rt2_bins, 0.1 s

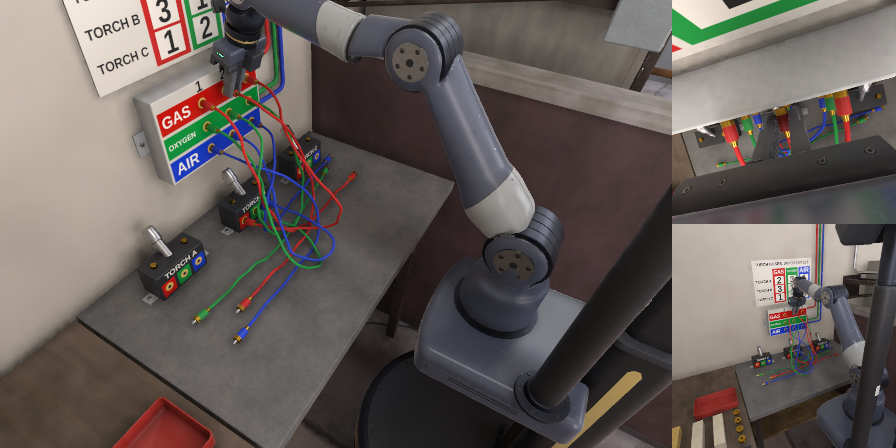R 709 -21 318, 34 1 -94, 1 -100 0, 15. Base. Camera 89 620 748, 35 -63 -69, -86 -51 3

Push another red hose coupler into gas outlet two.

0 128 128 128 128 128 128 255 128 128 128
